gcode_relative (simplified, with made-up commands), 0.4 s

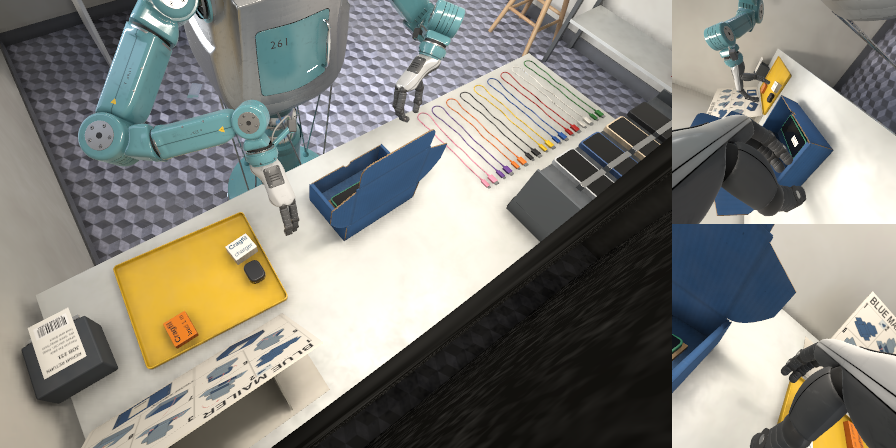R 459 -224 111, 0 -1 -100, 99 -15 0, 79, tips 15 0 124, 21 94 125, 4 94 125. L 393 189 152, 31 1 -95, -13 99 -3, 30, tips 15 -24 124, 21 -69 125, 4 -70 125. Base. Camera 892 -429 890, -38 32 -87, 56 83 6

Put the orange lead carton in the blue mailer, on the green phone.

T1 G91 G1 X27.2 Y-100.1 Z-5.8 A-0.1 B0.1 C-25.0 S78.6
T2 G91 G1 X0.0 Y0.0 Z0.0 A0.0 B0.0 C0.0 S30.5
